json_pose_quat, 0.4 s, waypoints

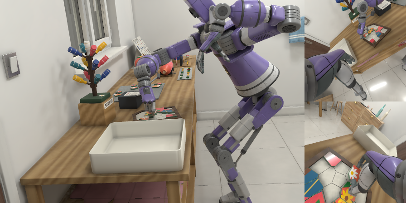R 502 206 40, 0 -10 -100, -2 99 -10, 25, tips 17 19 107, 16 73 107, 6 45 63, -10 42 56. L 231 413 285, -27 18 -94, -94 16 30, 96, tips 15 12 123, 21 -106 124, 4 -106 125, -12 -107 122. Base. Camera 669 1820 560, -10 -96 -27, -99 14 -11
{"right": {"position": [0.502, 0.206, 0.040], "rotation": [0.001, 0.011, -0.999, 0.049], "gripper": 0.025, "thumb": [0.017, 0.019, 0.107], "index": [0.016, 0.073, 0.107], "middle": [0.006, 0.045, 0.063], "ring": [-0.010, 0.042, 0.056]}, "left": {"position": [0.231, 0.413, 0.285], "rotation": [0.047, 0.626, -0.762, -0.160], "gripper": 0.096, "thumb": [0.015, 0.012, 0.123], "index": [0.021, -0.106, 0.124], "middle": [0.004, -0.106, 0.125], "ring": [-0.012, -0.107, 0.122]}, "base": [0.000, 0.000, 0.000]}

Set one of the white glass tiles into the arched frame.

{"right": {"position": [0.502, 0.208, 0.031], "rotation": [0.001, 0.014, -0.999, 0.046], "gripper": 0.010, "thumb": [0.017, 0.030, 0.104], "index": [0.018, 0.065, 0.105]}, "left": {"position": [0.232, 0.412, 0.285], "rotation": [0.047, 0.626, -0.762, -0.159]}}
